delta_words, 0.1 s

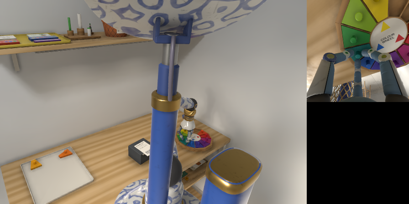R 252 811 1118, 0 100 0, 94 0 -34, 22, tips 0 -20 146, 17 10 146, -16 9 146. Base. Camera 856, 2 44 90, 100 -5 0

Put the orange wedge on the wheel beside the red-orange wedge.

R left 4 up 18 near 1 tipaway 0 open 10t500496501i504502501m494503500 B500500500
